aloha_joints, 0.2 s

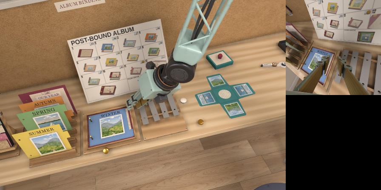R joints 43 37 126 -15 -20 53, 632 -526 65, 48 -33 -81, -88 -24 -42, 33. Torso joints 71. Base. Camera 634 46 778, -5 -65 -76, -98 19 -11
[0.754, 0.653, 2.206, -0.257, -0.343, 0.922, 0.19, 0.071, 0.000, 0.000, 0.000]

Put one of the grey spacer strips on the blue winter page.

[0.724, 0.634, 2.109, -0.041, -0.057, 0.755, 0.19, 0.071, 0.000, 0.000, 0.000]
